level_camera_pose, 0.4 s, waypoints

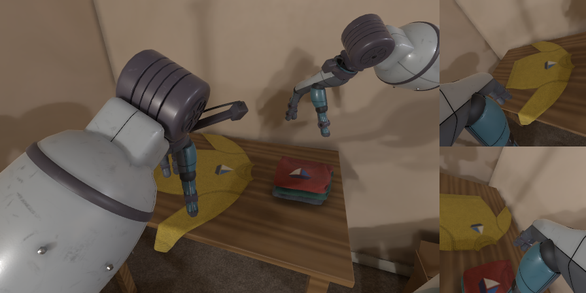R 245 274 632, 0 100 0, -41 0 91, 119, tips 21 -14 152, 30 130 154, 6 130 155. L -97 295 380, 0 100 0, 41 0 -91, 119, tips 22 14 152, 30 -130 154, 6 -130 154. Base. Camera 551, -3 48 88, 100 5 0
R561569408500600500459500591119t500500500i500500500m500500500 L476574345500600500541500409119t500500500i500500500m500500500 B500500500

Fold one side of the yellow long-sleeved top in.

B500532484
